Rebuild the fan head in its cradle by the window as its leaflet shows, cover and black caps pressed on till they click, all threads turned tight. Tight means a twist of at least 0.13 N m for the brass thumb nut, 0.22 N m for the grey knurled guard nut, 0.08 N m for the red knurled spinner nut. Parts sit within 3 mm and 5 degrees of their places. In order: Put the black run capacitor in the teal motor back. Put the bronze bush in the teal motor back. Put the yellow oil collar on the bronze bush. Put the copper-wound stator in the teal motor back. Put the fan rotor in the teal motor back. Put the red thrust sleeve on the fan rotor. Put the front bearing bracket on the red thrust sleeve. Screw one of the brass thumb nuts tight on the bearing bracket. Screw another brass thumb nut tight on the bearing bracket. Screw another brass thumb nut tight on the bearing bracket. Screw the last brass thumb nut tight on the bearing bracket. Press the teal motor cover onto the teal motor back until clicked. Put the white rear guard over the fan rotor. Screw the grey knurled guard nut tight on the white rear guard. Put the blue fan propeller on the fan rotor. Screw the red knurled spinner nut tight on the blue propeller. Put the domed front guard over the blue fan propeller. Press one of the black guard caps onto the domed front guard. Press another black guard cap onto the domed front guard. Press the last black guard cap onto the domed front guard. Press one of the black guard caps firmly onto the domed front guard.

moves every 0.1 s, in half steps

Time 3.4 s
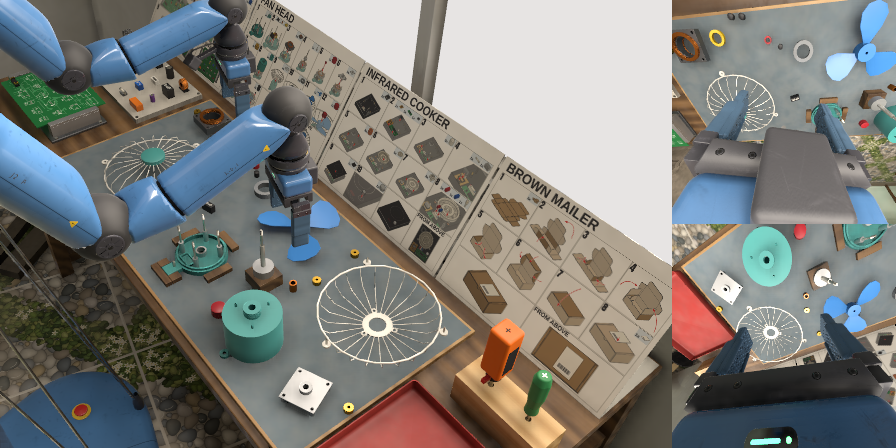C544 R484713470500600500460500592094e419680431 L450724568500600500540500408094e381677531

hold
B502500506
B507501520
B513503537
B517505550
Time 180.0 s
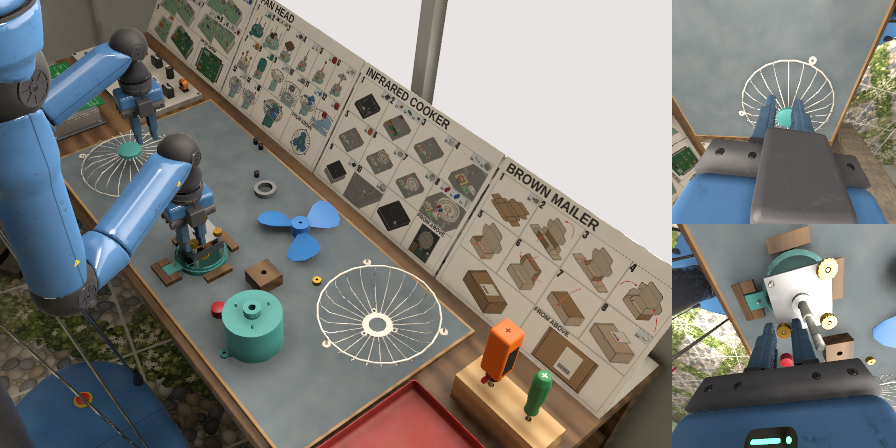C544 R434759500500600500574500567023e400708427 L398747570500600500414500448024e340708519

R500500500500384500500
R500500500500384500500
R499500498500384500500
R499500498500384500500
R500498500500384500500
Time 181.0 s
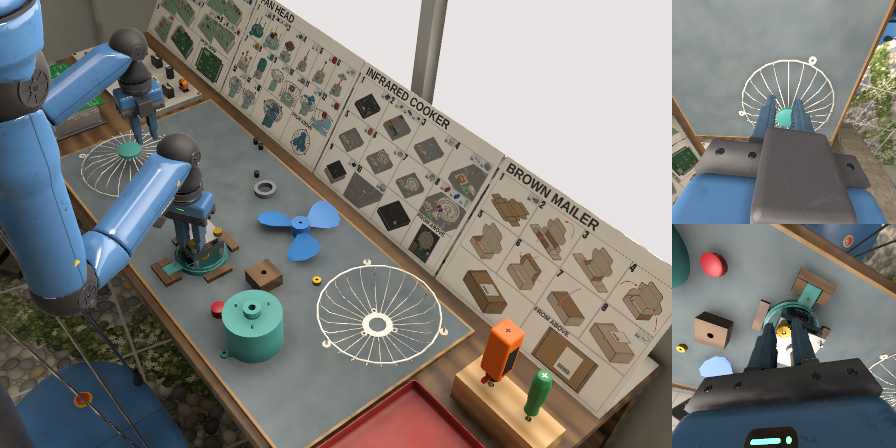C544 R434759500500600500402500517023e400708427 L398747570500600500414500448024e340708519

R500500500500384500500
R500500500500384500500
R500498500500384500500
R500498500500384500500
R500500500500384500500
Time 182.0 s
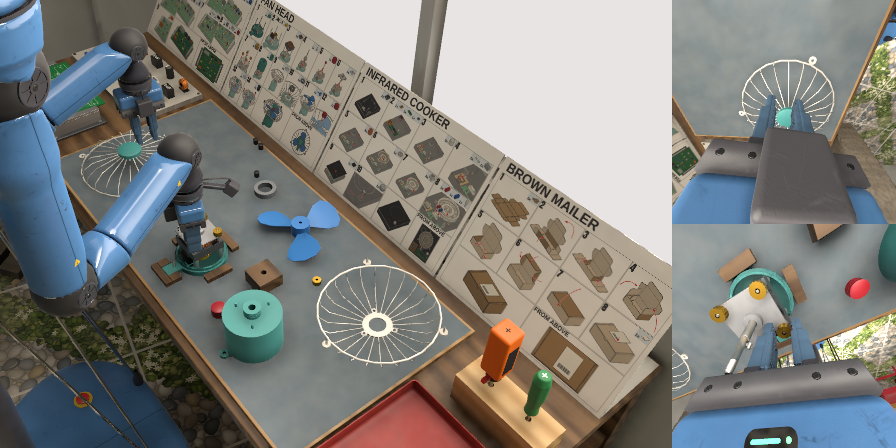C544 R434759500500600500546500411023e401708427 L398747570500600500414500448024e340708519

R500498500500434500500
R500500500500478500500
hold
R500500500
hold
R500500500500508500500
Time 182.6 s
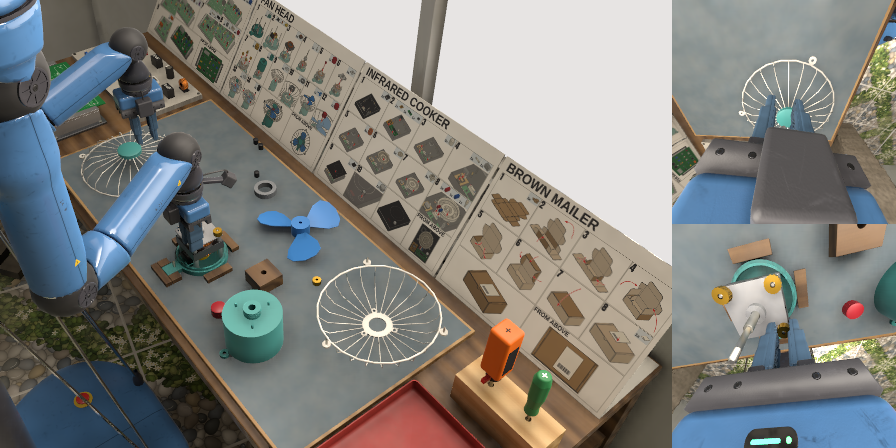C544 R434759500500600500562500421017e401708427 L398747570500600500414501448024e340708519

R500500500500550500500
R500500500500594500500
R500500500500612500500
R500500500500614500500
R500500500500616500500
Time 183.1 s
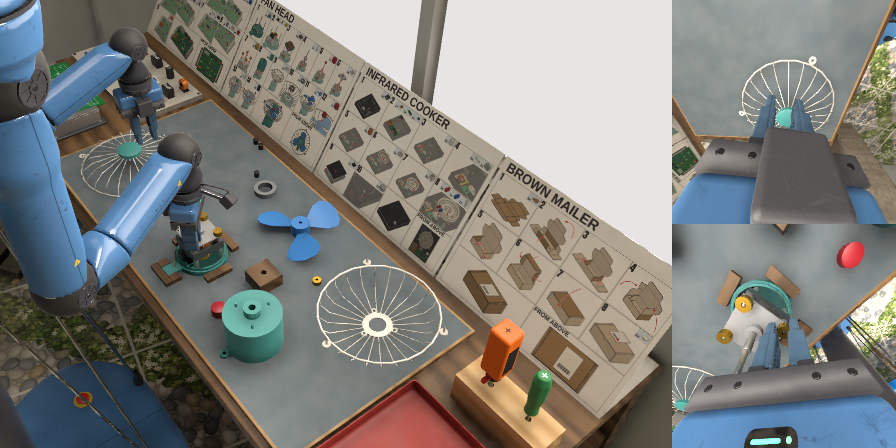C544 R434759500500600500485500401017e401708427 L398747570500600500414501448024e340708519

R500500500499616498500
R500500500499616498500
R500500500500616500500
R500500500500616500500
R500500500500616500500
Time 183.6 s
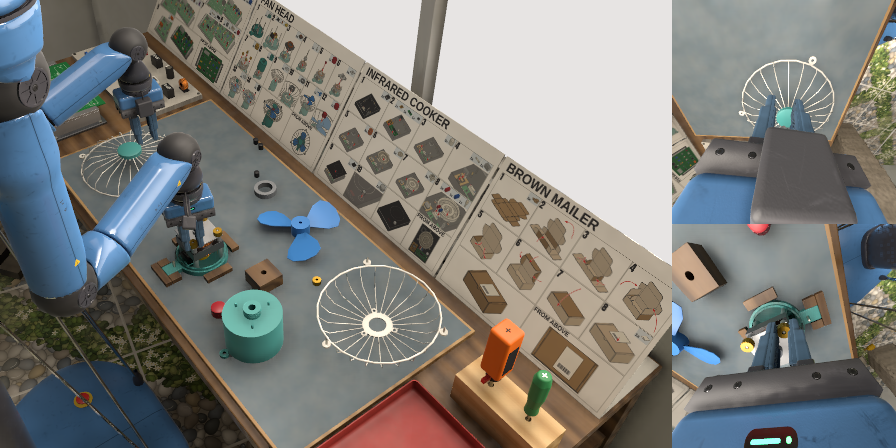C544 R434759500500600500405500469017e401708427 L398747570500600500414501448024e340708519

R500502500500616500500
R500502500500616500500
R500502500500616500500
R500502500500616500500
R500502500500616500500
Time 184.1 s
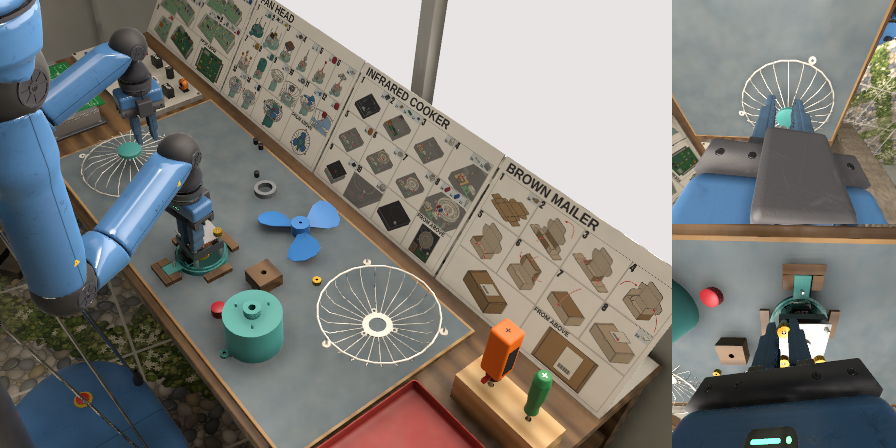C544 R434759500500600500430500572017e400708427 L398747570500600500414501448024e340708519

R500502500499616498500
R500502500499616498500
R500502500500616500500
R500502500500616500500
R500502500500616500500
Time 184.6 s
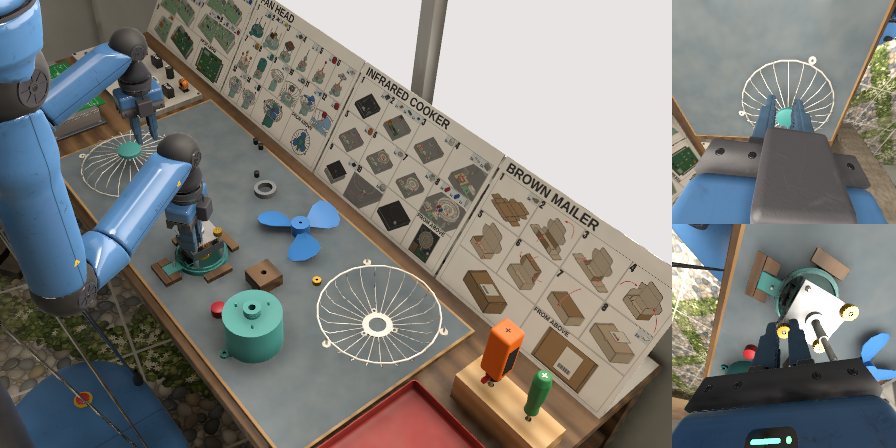C544 R434759500500600500533500594017e401708427 L398747570500600500414501448024e340708519

R500502500500616500500
R500502500500616500500
R500502500500616500500
R500502500500608500510
R500502500500568500507
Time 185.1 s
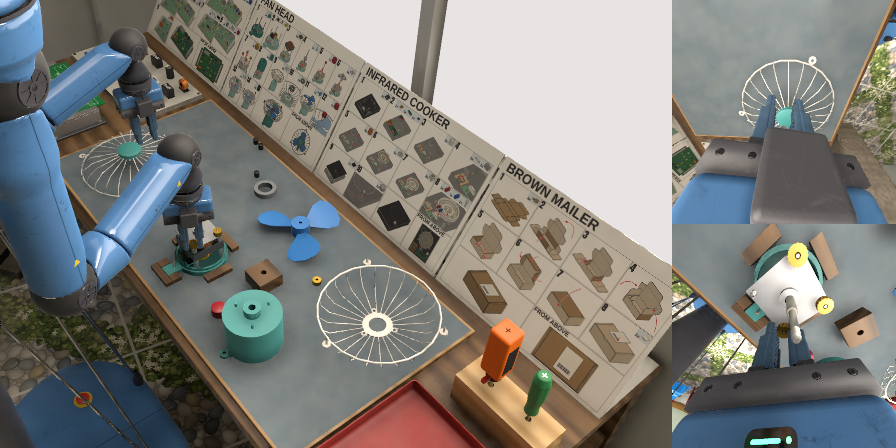C544 R434759500500600500599500514017e400708427 L398747570500600500414501448024e340708519

hold
hold
hold
hold
R500498500500492500500
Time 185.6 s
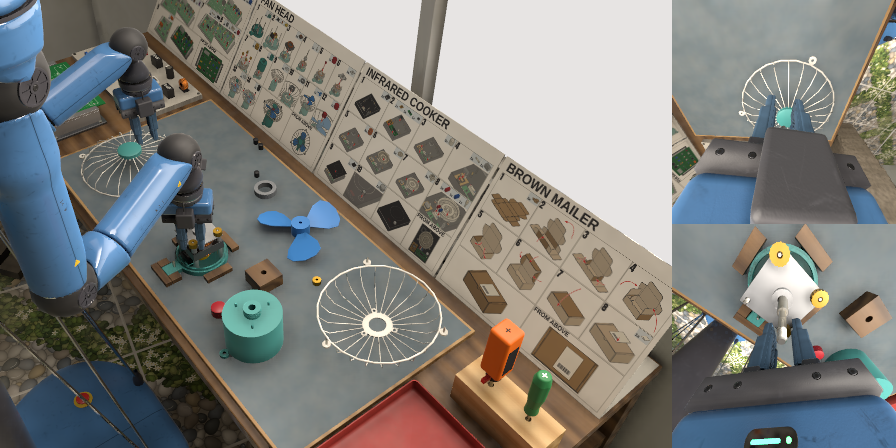C544 R434759500500600500600500504024e400708427 L398747570500600500414500448024e340708519

R500498500500452500500
R500500500500406500500
R500500500500388500500
R500500500500384500500
R500500500500384500500
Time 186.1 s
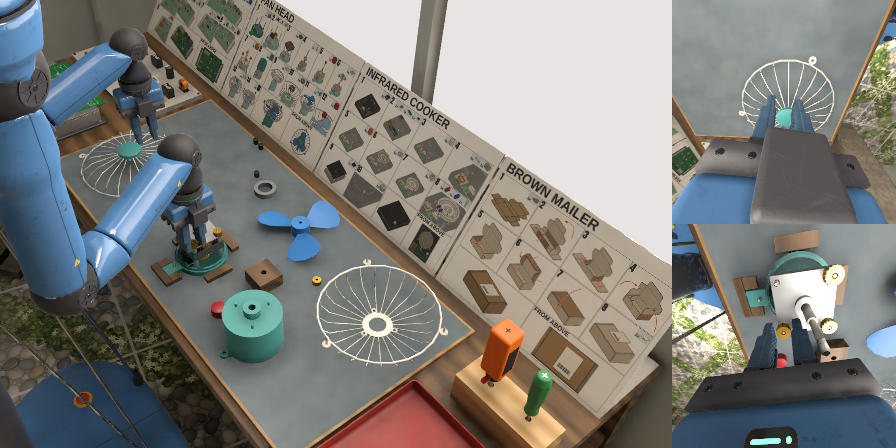C544 R434759500500600500566500575024e401708427 L398747570500600500414501448024e340708519

R499500498500384500500
R499500498500384500500
R500498500500384500500
R500498500500384500500
R500500500500384500500
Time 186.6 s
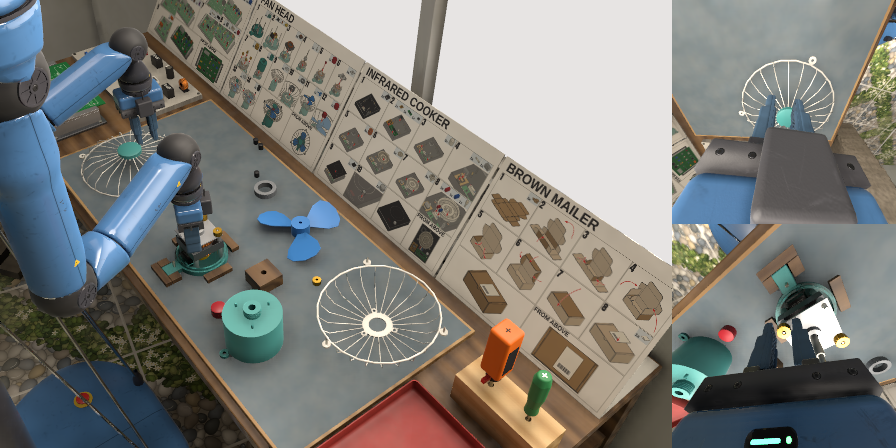C544 R434759500500600500462500592024e400708427 L398747570500600500414501448024e340708519

R500500500500384500500
R500500500500384500500
R500500500500384500500
R500500500500384500500
R500498500500384500500
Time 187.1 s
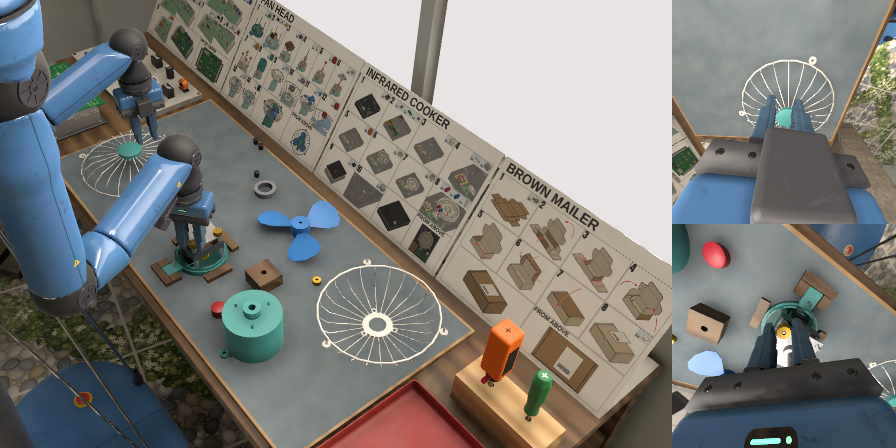C544 R434759500500600500400500506024e400708427 L398747570500600500414500448024e340708519

R500498500499384498500
R500500500499384498500
R500500500500384500500
R500500500500384500500
R500500500500384500500
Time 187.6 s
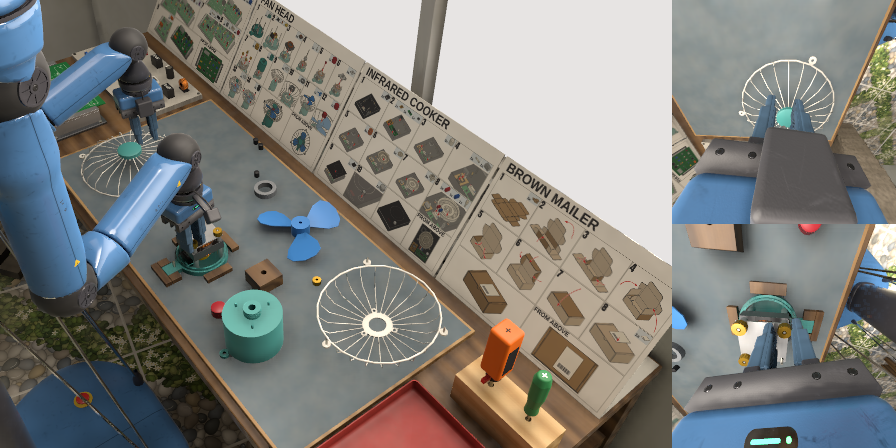C544 R434759500500600500450500413024e400708427 L398747570500600500414500448024e340708519

R499500498500384500500
R500500500500384500500
R500500500500384500500
R500498500500392500500
R500498500500434500500
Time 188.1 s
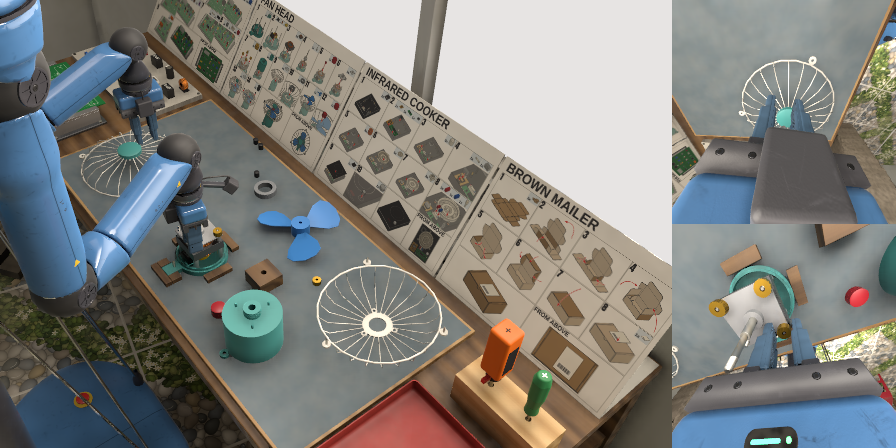C544 R434759500500600500554500416024e400708427 L398747570500600500414500448024e340708519

R500500500500478500500
hold
hold
R500500500500500500476
hold
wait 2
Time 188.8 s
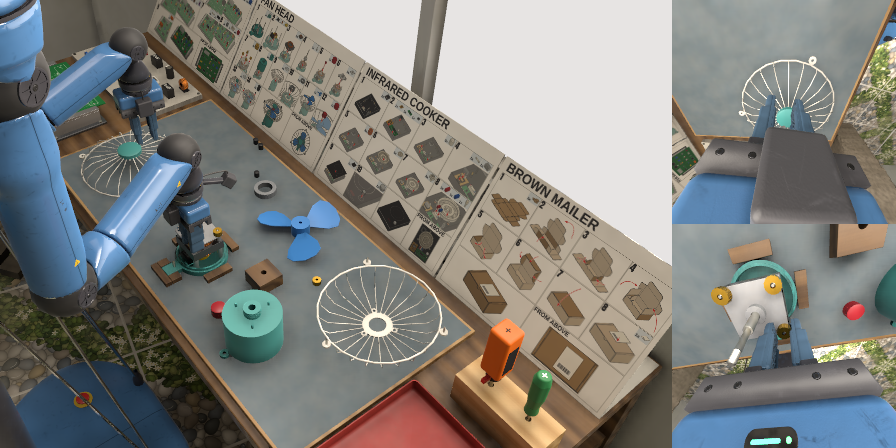C544 R434759500500600500562500422017e401708427 L398747570500600500414500448024e340708519

hold
hold
R499498498500508500500
R499498498500550500500
R499498498500594500500
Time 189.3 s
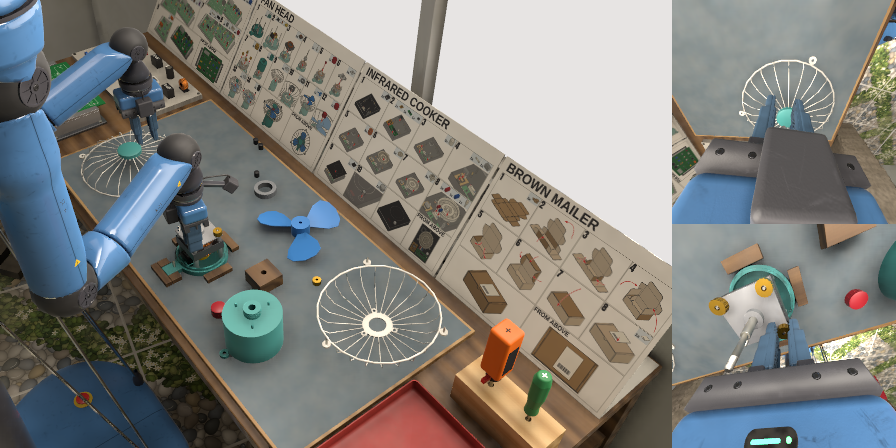C544 R434759500500600500539500408017e400708427 L398747570500600500414500448024e340708519

R500498500500612500500
R500498500500614500500
R500498500500616500500
R500500500500618500500
R500500500500616500500
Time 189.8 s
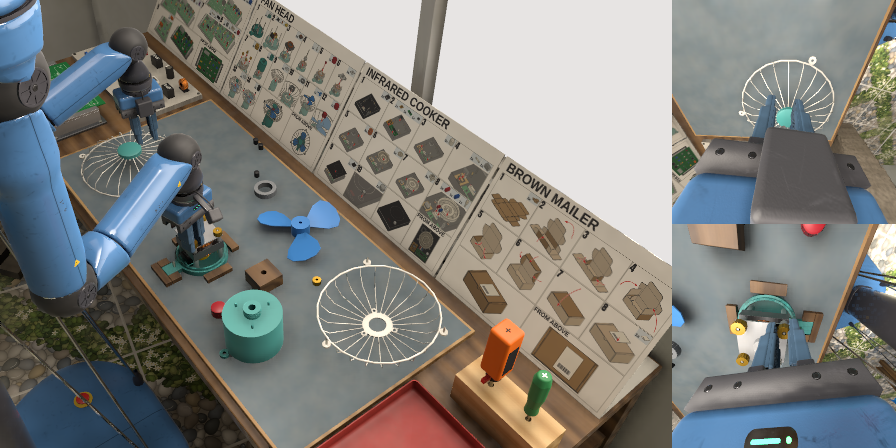C544 R434759499500600500435500424017e400708427 L398747570500600500414501448024e340708519

R500500500500616500500
R500500500500616500500
R500500500500616500500
R500500500500616500500
R500500500500614500500
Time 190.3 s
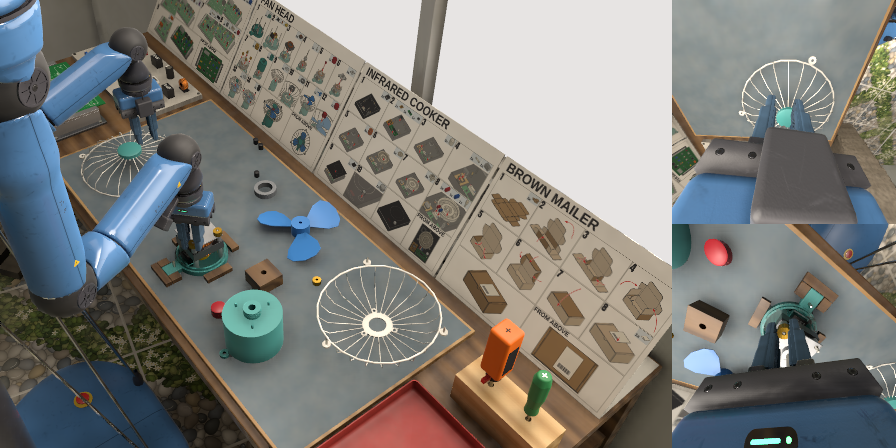C544 R434759499500600500403500524017e400708427 L398747570500600500414501448024e340708519

R500500500500606500500
R501500502500596500500
R501500502500592500500
R500500500500592500500
R499500498500592500500
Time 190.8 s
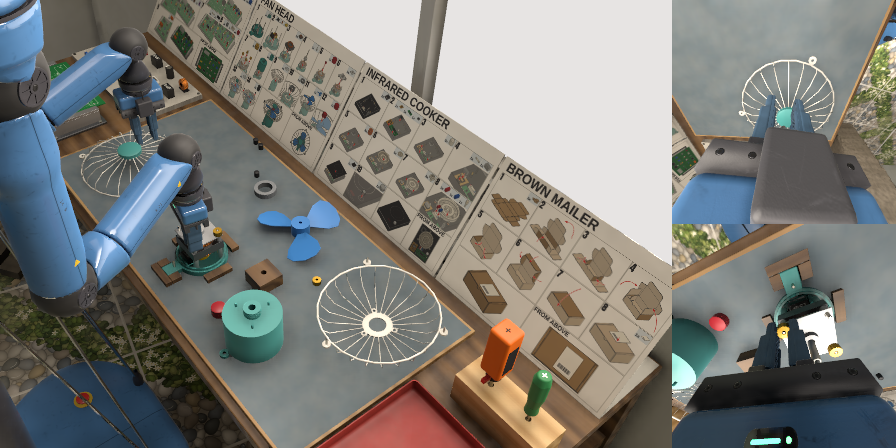C544 R434759500500600500459500591016e400708427 L398747570500600500414500448024e340708519

R499500498500592500500
R500500500500592500500
R500500500500592500500
R500498500500592500500
R500498500500594500500
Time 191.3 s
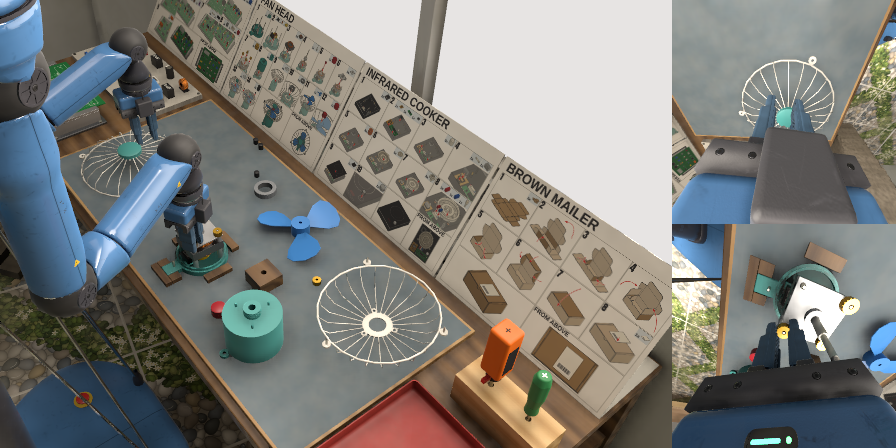C544 R434759500500600500543500590017e400708427 L398747570500600500414500448024e340708519

R500498500500594500500
R500500500500586500500
R500500500500554500500
R500500500500520500500
hold
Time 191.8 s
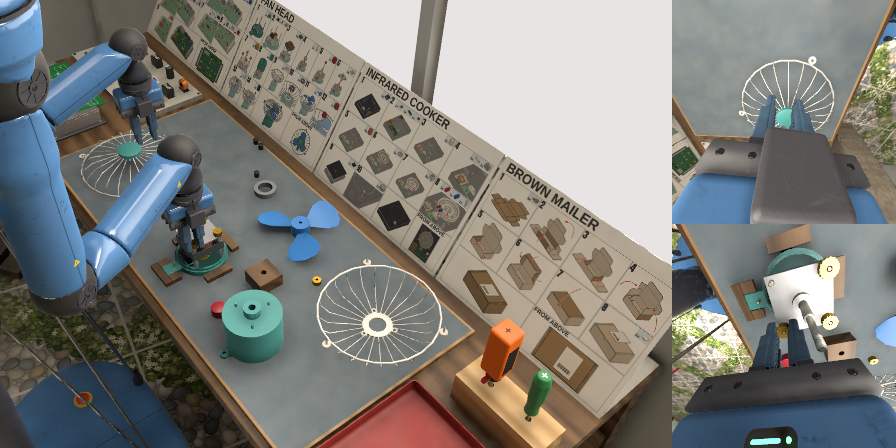C544 R434759499500600500582500558016e400708427 L398747570500600500414501448024e340708519

hold
R501500502500500500510
R501500502500500500508
hold
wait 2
R500500500
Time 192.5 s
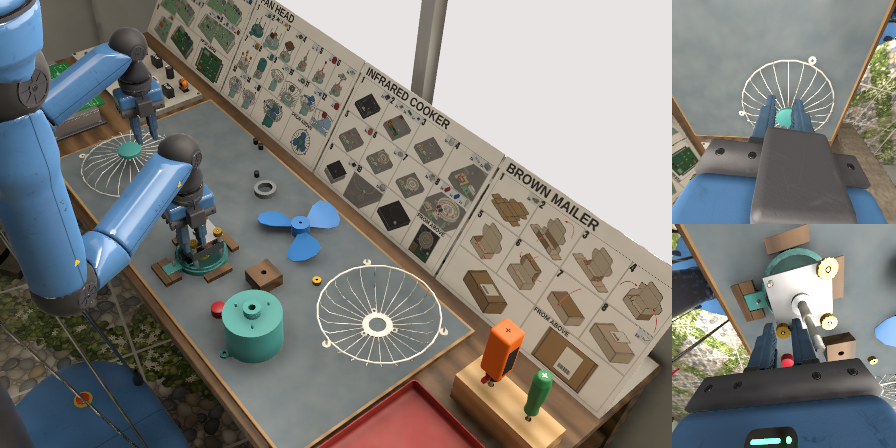C544 R434759500500600500582500558024e401708427 L398747570500600500414500448024e340708519

R499496498
R499476498
R503456498500498500500
R517460499500486500500
R534476498500470500508
